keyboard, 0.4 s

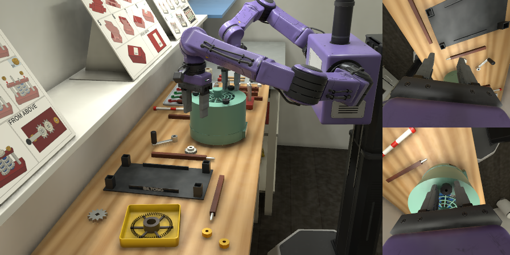R 138 524 1538, 0 100 0, 90 0 -45, 39. L -2 472 1168, 0 100 0, -75 0 66, 55. Base. Camera 704, -1 41 91, 100 3 0

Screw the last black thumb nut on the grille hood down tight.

R> r1 q48
